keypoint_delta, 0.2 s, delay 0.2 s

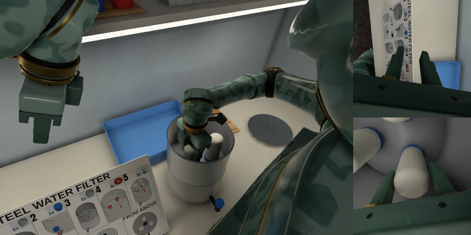R 64 545 403, 0 100 0, 53 0 -85, 56. L -219 263 241, -42 91 -3, -26 -9 96, 28. Base. Camera 784, 2 69 72, 100 -3 0

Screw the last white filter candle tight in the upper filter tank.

R502499500463500440535500561 L500500500 B500500500
